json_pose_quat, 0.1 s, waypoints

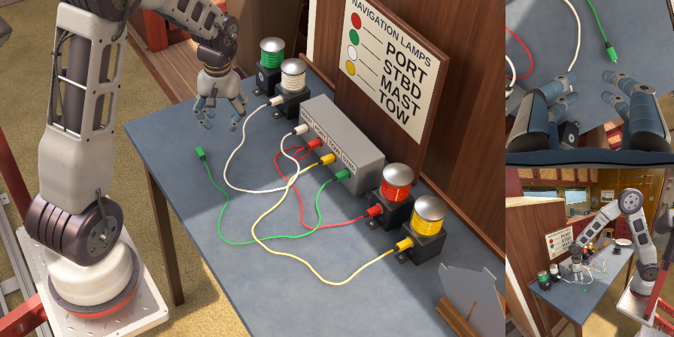R 686 224 90, 1 2 -100, -80 60 0, 36, tips 19 -26 147, 18 26 146, -18 26 146, -18 -26 146. Base. Camera 238 -765 1100, 32 60 -74, 87 -48 -2
{"arm": {"position": [0.686, 0.224, 0.090], "rotation": [0.009, -0.446, 0.895, 0.004], "gripper": 0.036, "thumb": [0.019, -0.026, 0.147], "index": [0.018, 0.026, 0.146], "middle": [-0.018, 0.026, 0.146], "ring": [-0.018, -0.026, 0.146]}, "base": [0.000, 0.000, 0.000]}

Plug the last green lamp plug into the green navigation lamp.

{"arm": {"position": [0.650, 0.208, 0.080], "rotation": [0.012, -0.559, 0.829, 0.008], "thumb": [0.018, -0.027, 0.147], "index": [0.018, 0.027, 0.146], "middle": [-0.018, 0.027, 0.146]}, "base": [0.000, -0.001, 0.000]}
